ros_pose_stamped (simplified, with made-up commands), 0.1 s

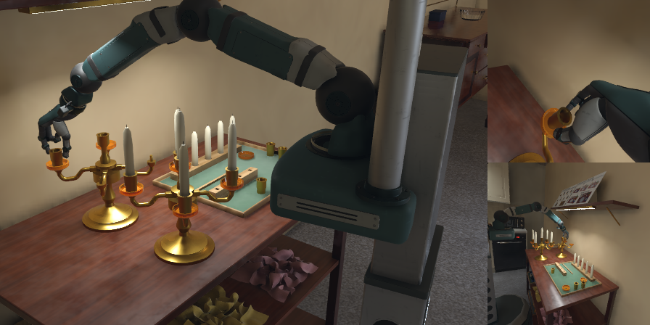R 805 29 972, 0 0 -100, 100 2 0, 25, tips 15 19 124, 15 75 125, 7 43 74. Base. Camera -178 981 1503, 38 -83 -40, -90 -43 2
pose: {position: {x: 0.8053, y: 0.0293, z: 0.9716}, orientation: {x: -0.700, y: -0.714, z: 0.002, w: 0.001}}
gripper: {position: 0.0254}
thumb: {thumb_x: 0.0148, thumb_y: 0.0188, thumb_z: 0.1244}
index: {index_x: 0.0150, index_y: 0.0750, index_z: 0.1250}
middle: {middle_x: 0.0067, middle_y: 0.0434, middle_z: 0.0742}
base: {forward: 0.0000, left: 0.0000, turn_left: 0.000}

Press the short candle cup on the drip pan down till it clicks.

pose: {position: {x: 0.8023, y: 0.0337, z: 0.9745}, orientation: {x: -0.697, y: -0.717, z: 0.002, w: 0.001}}
gripper: {position: 0.0179}
thumb: {thumb_x: 0.0149, thumb_y: 0.0243, thumb_z: 0.1244}
index: {index_x: 0.0150, index_y: 0.0711, index_z: 0.1250}
middle: {middle_x: 0.0067, middle_y: 0.0432, middle_z: 0.0735}
